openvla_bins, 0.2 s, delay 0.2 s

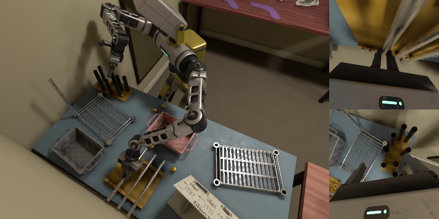R -317 -241 1063, -48 53 70, -8 -82 57, 110. L -198 337 914, -33 88 33, 84 43 -32, 15. Base. Camera 986, -2 -57 -82

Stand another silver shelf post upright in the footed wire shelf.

128 128 128 128 128 128 255 124 99 123 160 121 122 19 128 128 128
